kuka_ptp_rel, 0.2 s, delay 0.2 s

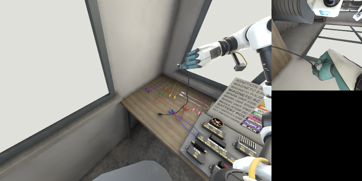R joints 48 76 100 135 -92 -104, 448 -349 385, 69 41 -60, -52 85 -1, 0, tips 15 36 124, 16 57 126, 7 45 62, -10 43 56, -22 42 51. Torso joints 306. Base. Camera 121 -27 592, 71 -20 -68, -25 -97 2

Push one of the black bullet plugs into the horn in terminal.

PTP_REL {A1 4.25, A2 -1.47, A3 -0.89, A4 -0.83, A5 -1.39, A6 2.35}
SET_thumb({thumb_x 0.3, thumb_y 0.9, thumb_z -0.5})
